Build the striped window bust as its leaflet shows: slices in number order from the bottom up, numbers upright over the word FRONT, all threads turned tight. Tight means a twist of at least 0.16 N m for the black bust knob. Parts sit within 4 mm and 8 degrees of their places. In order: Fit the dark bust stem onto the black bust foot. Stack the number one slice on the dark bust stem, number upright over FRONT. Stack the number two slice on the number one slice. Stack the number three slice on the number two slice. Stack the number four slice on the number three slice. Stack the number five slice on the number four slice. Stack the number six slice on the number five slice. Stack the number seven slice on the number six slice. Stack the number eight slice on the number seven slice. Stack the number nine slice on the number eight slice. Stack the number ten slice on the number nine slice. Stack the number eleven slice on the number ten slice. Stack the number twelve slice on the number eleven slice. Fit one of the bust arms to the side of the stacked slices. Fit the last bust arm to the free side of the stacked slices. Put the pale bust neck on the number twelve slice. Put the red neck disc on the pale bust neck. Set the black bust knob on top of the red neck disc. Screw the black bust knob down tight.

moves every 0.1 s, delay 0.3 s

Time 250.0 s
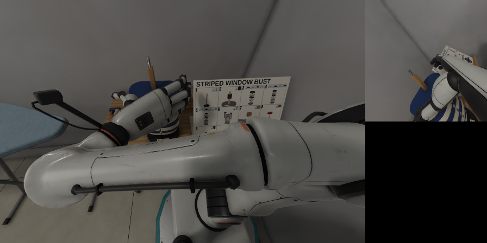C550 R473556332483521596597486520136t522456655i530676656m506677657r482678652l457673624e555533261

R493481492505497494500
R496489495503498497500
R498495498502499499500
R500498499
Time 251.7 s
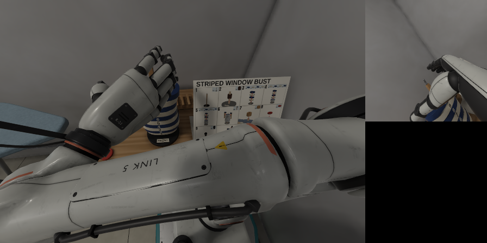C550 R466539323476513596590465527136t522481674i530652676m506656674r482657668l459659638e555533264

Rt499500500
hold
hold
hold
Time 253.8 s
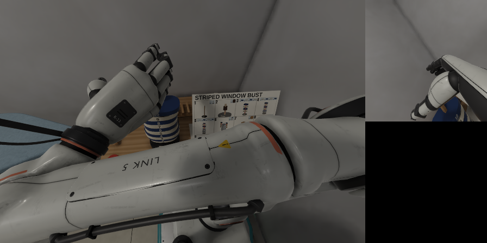C550 R466538322476513596590465527136t521484675i530649677m506650678r482650672l460648646e556533264

hold
hold
hold
hold
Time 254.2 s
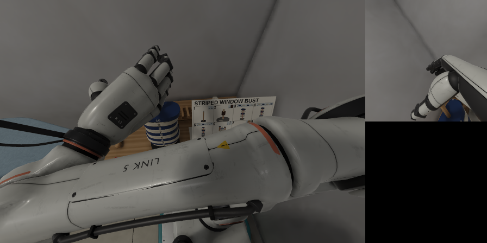C550 R466539322476513596590465527136t521484675i530649677m506650678r482650672l460648646e555533264

hold
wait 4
R511500513495504499500t500510501i500492501m500495500r500495500l500497502
R523501528489508498500t500515501i500487501m500490500r500490500l500493504
R534503541484511497500t500516501i500486500m500487500r500487500l500492504
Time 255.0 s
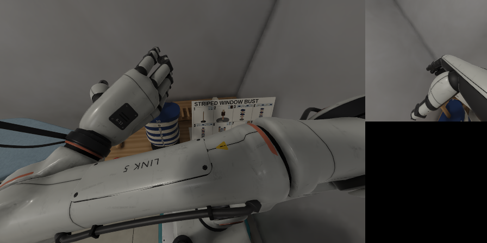C550 R466540322476513596590465527136t521484675i530649677m506650678r482650672l460648646e555533264

R540506548480513497500t500514500i500488500m500487500r500487500l500492504
R541511549478513497500t500514500i500487500m500487500r500487500l500493503
R539515547478511497500t500514500i500487500m500487500r500487500l500494503
R537518545479510497500t500515500i500488500m500488500r500487500l501493503
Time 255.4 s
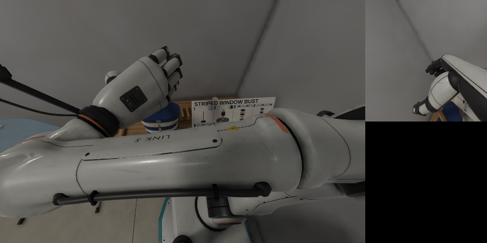C550 R475541333487527595591466523117t522499676i530635678m506640677r482640672l460641649e559533261

R537521545480510498500t500512500i500487500m500488500r500488500l501491503
R537525546480509499500t500510500i500488500m500488500r500488500l500492502
R539529546480508499500t500508500i500488500m500488500r500488500l500490501
R541532545480507500500t500508500i500489500m500488500r500488500l500488500
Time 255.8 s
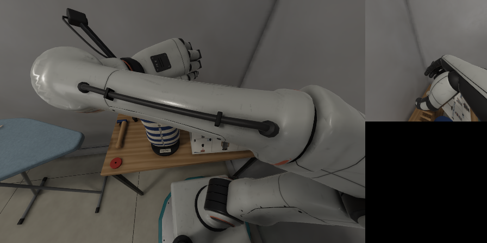C550 R493549353503557582594469517083t521517676i530619678m506623678r482623672l461632653e556533252

R542534543481506501500t500507500i500495500m500489500r500490500l500489500
R544536541483506501500t500501500i500497500m500496500r500495500l500490500
R546539539484505502500t500501500m500496500r500497500l500490500
R546540535484504502500t500498500i501500500m500501500l500496500
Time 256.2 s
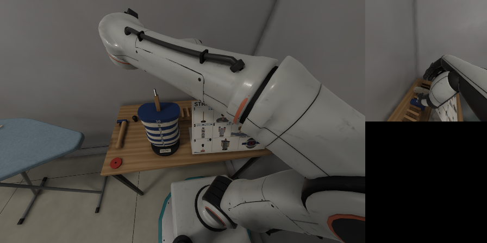C550 R510563372512580559596475515055t521529676i529603678m506607678r482607672l461618655e544531251

R548542532485504503500t500505499i500497500m500498500l500496500
R548543528486504503500t500501500i500499500
R548544525487503504500t500504500i500498500m500499500
R549546521487503504500t500510499i500495499m500497500
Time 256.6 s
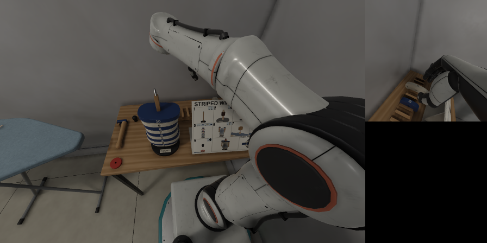C550 R529581387511593534597483515048t522531676i530600678m506601678r482601672l461606655e534530262

R549547517487503504500t500501500i500499500m499500500
R541540513490503504500t500497500i500502500m500500501
R527527508494502503500t500494501m500501500
R515514503497501501500
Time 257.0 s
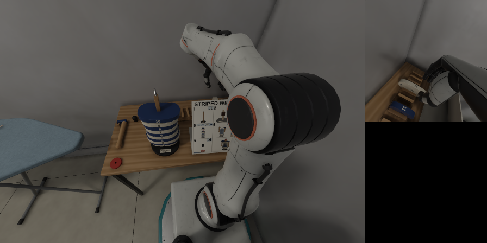C550 R549601397505599512599494513041t522536676i530597678m506599678r482600672l461604655e531532278

R507506501
R503501499500500499500
R501500499
hold
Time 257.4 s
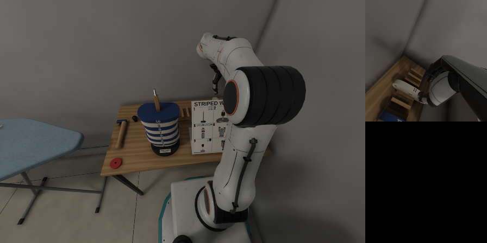C550 R561614400499600500599501510045t522533676i530599678m506599678r482600672l461604655e533535289

hold
hold
hold
hold
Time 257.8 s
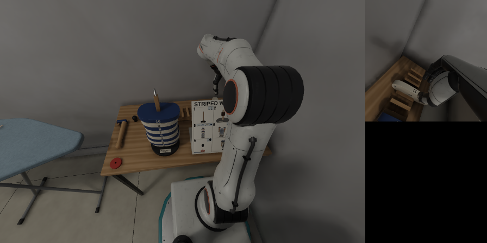C550 R562614401500600500599500510045t522533677i530599678m506599678r482600672l461604655e533535290

R500498498
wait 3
R500509500t500504500i500498500m500497500r500497500l500497500
R499520500500500499500t500505500i500496500m500496500r500496500l500496500
R499532501t500505500m500496500r500496500l500496500
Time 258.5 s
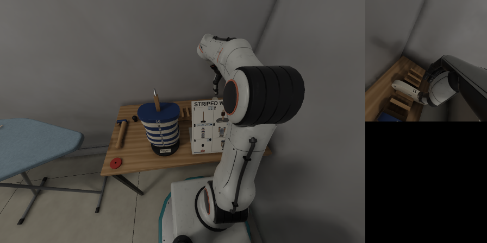C550 R562614400500600500599500510045t522533677i530599678m506599678r482600672l461604655e533535289

R499538501500500499500t500502500i500500501m500500501r500497500l500497500
R499539501500500499500t500509498i500497499m500498499
R499533500t500501500i500499500m500499500
R500524499t500506499i500496499m500497499
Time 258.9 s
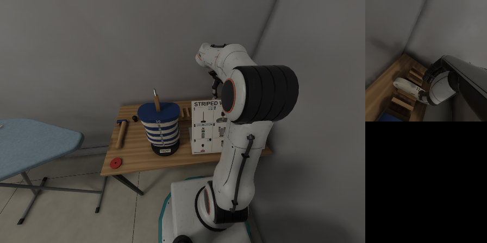C550 R562625401501600499599499510036t522538677i530595678m506595678r482596672l461599655e533536291

R500514498t500496501i500500501m500500501
R500506499
hold
hold
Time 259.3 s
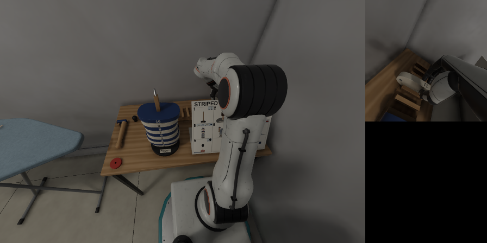C550 R561638401502600499599498510029t522543676i530593677m506594677r483595672l461598655e532538296

hold
Rt500505500i500493500m500494500r500495500l500494500
Rt500511500i500488500m500488500r500490500l500489500
Rt500504499i500497499m500498499r500493500l500493500
Rt501512496i500495497m500499498r500495500l500496500
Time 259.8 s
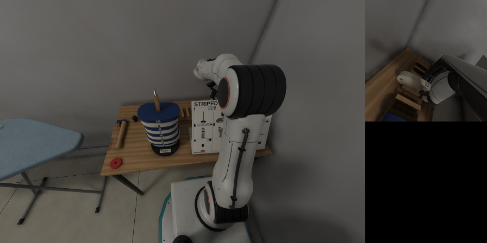C550 R561639401502600499599498510034t522539677i530594678m506594678r483595672l461598655e532538296

Rt502522492i499490495m500497497r500499500
Rt503528489i499485495m500493497r500496499
R500496499t502526491r500494498
R500492499i499484495m501493498l500499500
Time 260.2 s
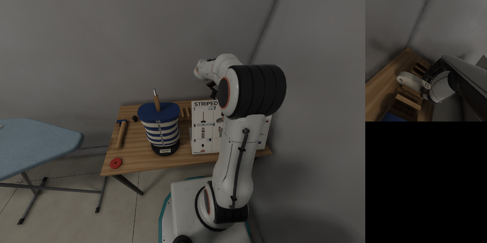C550 R561639401502600499599498510019t522548675i530587677m506588677r482587673l461589655e532538296

R500487499t502526491i499483495l500498500
R500486499m500492497r501494498
R500487499
R500492499
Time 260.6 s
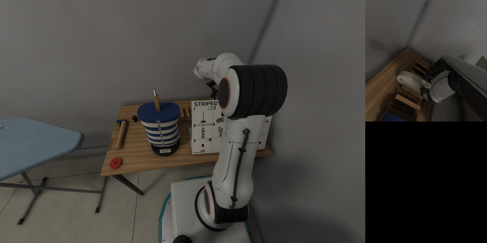C550 R561637401502600499599498510016t522549675i529587677m506587677r482587673l461588655e532538296

R500496499
hold
R501498499500501500500
hold
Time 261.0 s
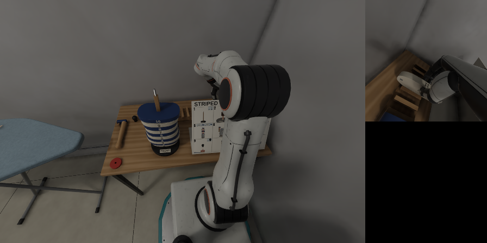C550 R561633401502600500599498511016t522549675i529586678m505587677r482586673l461586655e532537294

hold
R497484499499499500500
R493469500498496498500
R481459502496489495500
R471459503493481492500
R466458502492478490500
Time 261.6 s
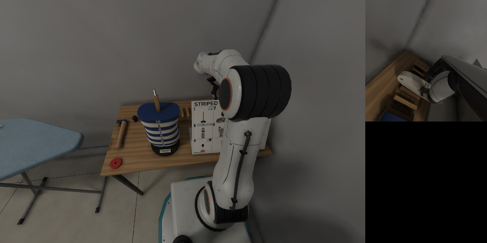C550 R561629401502600499599498512016t522549675i529587678m505586677r482585672l461586655e532537294

R466457498491477490500
R467457494490477491500
R469456490490478491500
R471458486490478491500
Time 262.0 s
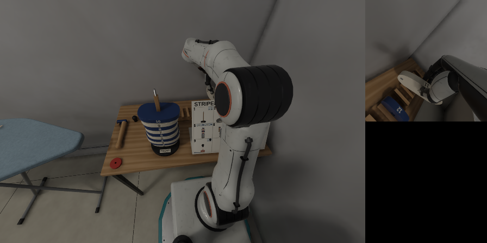C550 R549611402517598491591488539016t523549675i529587678m505586677r482585672l461586655e529535290

R473459484490478490500
R474461481490478490500
R475464479490479490500
R476466477490479489500t500526490i500483494m501494498
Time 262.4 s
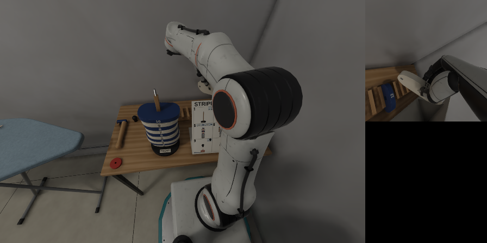C550 R536592397535592485570485570016t523549675i529587678m505586677r482585672l461586655e527533283

R477469477490479488500
R477471476490480488500
R477473476490480488500
R477475476490480487500
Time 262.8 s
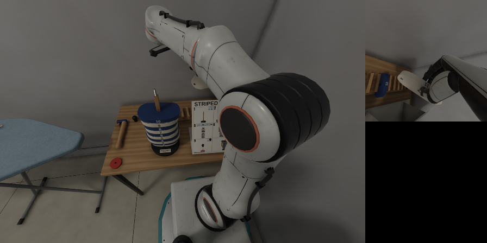C550 R526576389556582487541487590016t523549675i530587678m506586677r482585672l461586655e528532274

R477477475490480486500
R477480475491481485500
R477481475491481485500
R478482476492481485500
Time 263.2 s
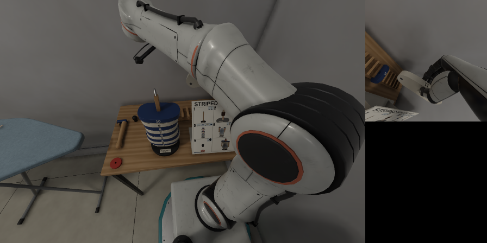C550 R516564379574567497508496600016t523549675i530587678m506586677r482585672l461586655e531530266

R478483476492482485500
R478485476492482484500
R478486476493482484500
R479487476494482483500
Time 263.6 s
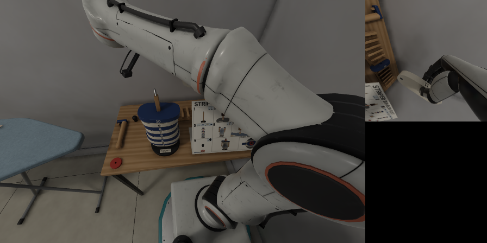C550 R506554370586548514479509597016t523549675i530587678m506586677r482585672l461586655e536530260

R479488476494482483500
R480490475494482483500
R480490475495482482500
R481491476495483482500t499526490
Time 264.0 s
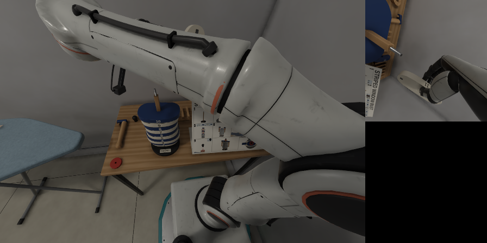C550 R496547360589528536457527586016t523549675i530587678m506586677r482585672l461586655e541531257

R482493477495483482500
R483495477496483481500
R484496477496483481500
R486497478496484481500
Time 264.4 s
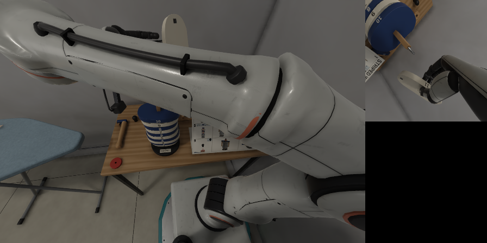C550 R487541351580508559445546569016t523549675i530587678m506586677r482585672l461586655e548531256

R488499479496484480500
R490502480496484480500
R492503481496485480500
R494506484495485480500
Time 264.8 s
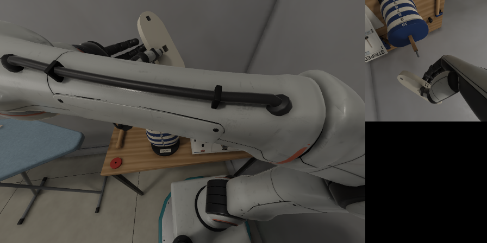C550 R478539342561491578445566551016t522549675i530587678m506586677r482585672l461586655e554533257

R497510486494485480500
R502514488493486481500
R505518491492487481500t498526490i499482493m500493497
R508523493490487481500
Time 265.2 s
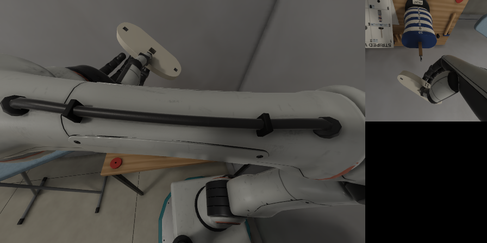C550 R473540334535481592458585533016t522549675i530587678m506586677r482585672l461586655e562534259

R511525495489487481500
R512523496490488483500
R509519498491490486500
R506513499493494490500
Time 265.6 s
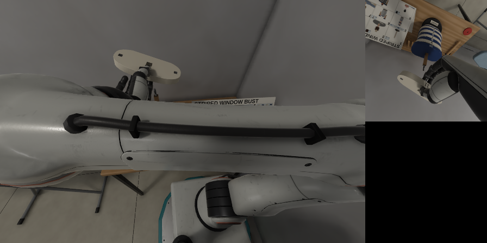C550 R474549330509488599480597514016t522549675i530586677m505586677r482585672l461586655e571538261

R504508499496497494500
R502504499498499497500
hold
hold
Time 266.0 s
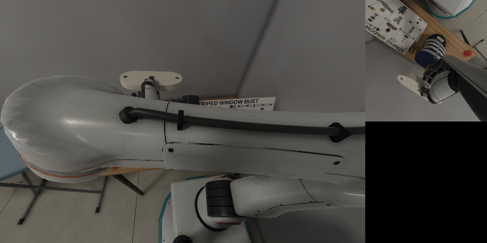C550 R476558329494499600499600501016t522549675i530586677m505586677r482585672l461586655e577541259

hold
R501500501
hold
R500504500501502498500
R500509500501503496500
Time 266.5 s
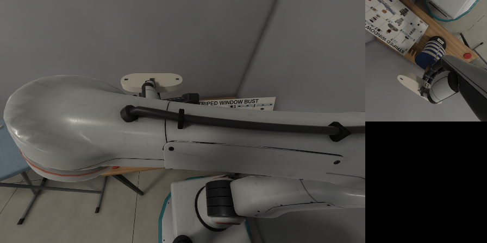C550 R476558329494500600500600500016t522549675i530586677m505586677r482585672l461586655e577541259

R499511500501502497500
R500510500
R501508500
R501504500
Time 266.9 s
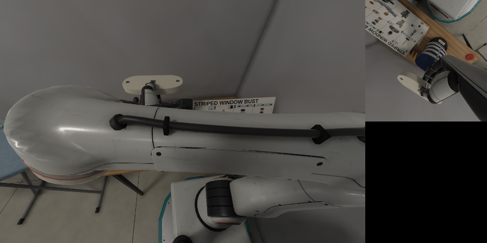C550 R477561329496499600504600501016t522549675i530586677m505586677r482585672l461586655e575540259

R501501500
Rt498525491i499483494
hold
hold
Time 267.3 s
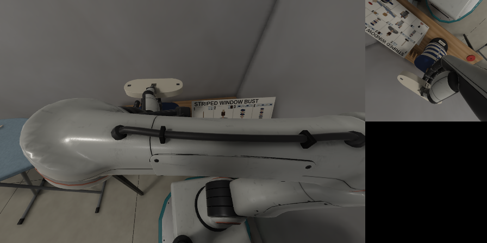C550 R476564329497499600504600501016t522549675i530586677m505586677r482585672l461586655e575540259

hold
hold
R501500501
R501500502
hold
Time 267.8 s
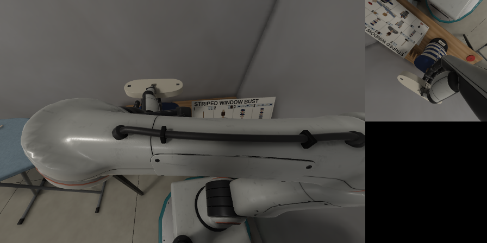C550 R477564329496499600504600501016t522549675i529586677m505586677r482585672l461586655e575540259

hold
hold
R501504499502500502500
R502510499504500504500
R503515498505500506500
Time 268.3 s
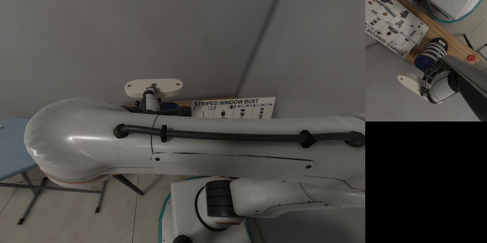C550 R477564329496499600504600501016t522549675i529586677m505586677r482585672l461586655e575540259

R503516498506500507500
R502513499
R500508500
R498504502
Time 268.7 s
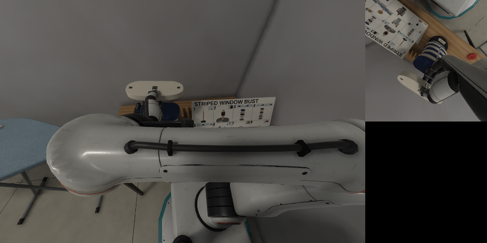C550 R477568329497494600499600506016t522549675i529586677m505586677r482585672l461586655e578541260

R496502504
R498500503497500498500
R500499502496499495500
R500499502495499494500
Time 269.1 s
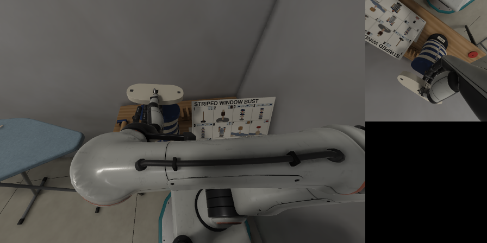C550 R477572329497490599495599510016t521549675i529586677m505586677r482585672l461586655e578542261

R501499501495500494500
R501498501497500496500
hold
hold
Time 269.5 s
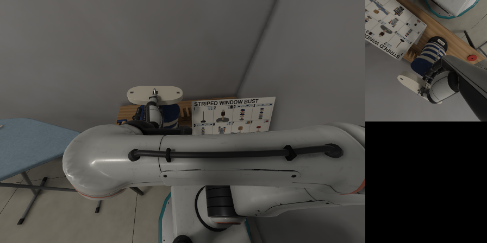C550 R476572329496496600501600504016t521549676i529586677m505586677r482585672l461586655e577541260

hold
hold
R501504501
R501508501501500501500
R501509502502500500500
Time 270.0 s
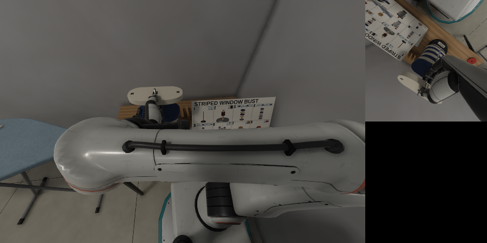C550 R477572329496499600504600501016t521549676i529586677m505586677r482585672l461586655e576540259

R501508502502500500500
hold
hold
hold
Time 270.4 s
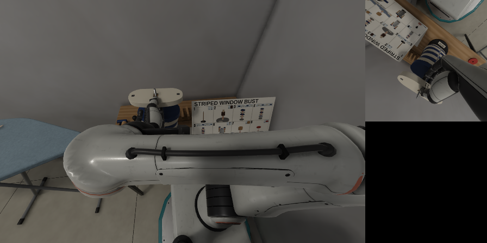C550 R477575329496497600504600503016t521549676i529586677m505586677r482585672l461586655e576540259

Rt499513496i500492498m500497499r500498499
R501501501t499500500i500499500m500499500r500499500
Rt500499500i500501500m500501500r500501500l500501500
Rt500499500i500502500m500502500r500502500l500502500
R500499502t500499500i500502500m500503500r500503500l500503500
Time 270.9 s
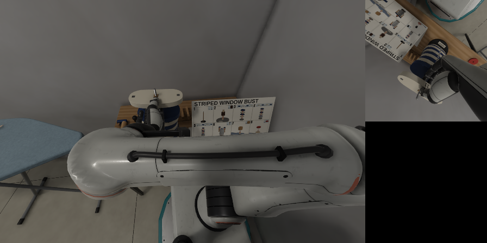C550 R477576329496497600504600503017t522548676i529586678m505586677r482585672l461586655e576540260

Rt500498500i500502500m500503500r500503500l500504500
Rt500497500i500502500m500503500r500503500
hold
R501500500i500501499
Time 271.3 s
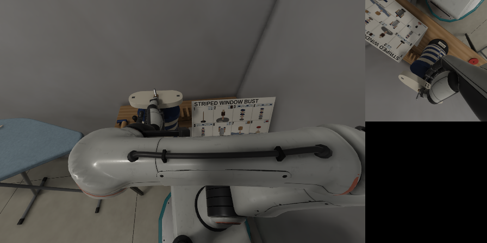C550 R477576330496497600504600504022t521546676i529589678m505589677r482587672l461589655e576540259

hold
R501500500498500500500
R501500500496500500500i500499500
R501500500493500499500
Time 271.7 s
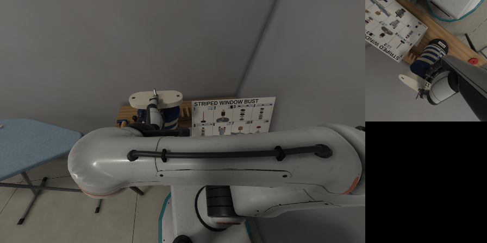C550 R477576330496497600504600503027t521543676i529592677m505590677r482590672l461591655e576540259

R501500500489501499500
R500500500485501500500
R500500500484500500500
R501500500484500499500m500499500
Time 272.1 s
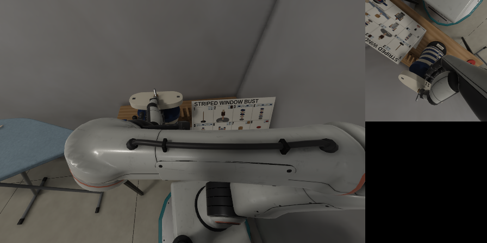C550 R477577329496505600505600495027t521543676i529592677m505591677r482590672l461591655e576540258

R501501500484500499500
R500501499487500500500
R500502497491500500500
R501503494495500500500i499498501
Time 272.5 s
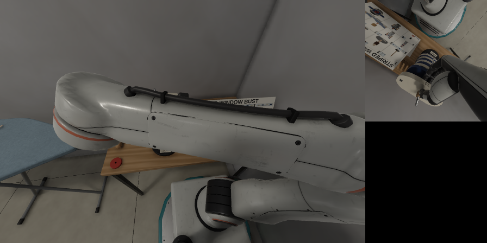C550 R477579329497529596505595471027t521543676i529591677m505591677r482590672l461591655e572539253

R502505491
R502505489i500499500
R501504488500500500500
R501503483t500499500i501501499r500503500l500504500
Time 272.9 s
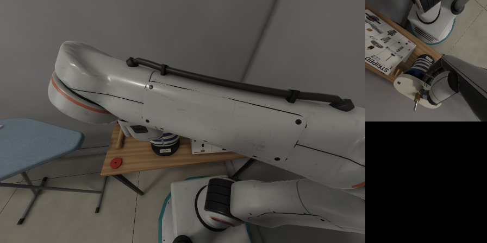C550 R477581326497541591505591459027t521543676i529591678m505591677r482590672l461591655e569538250

R502500477t500498500i501502500m500501500l500505500
R502497478m500502501
R501497487t500498501i500502501
hold
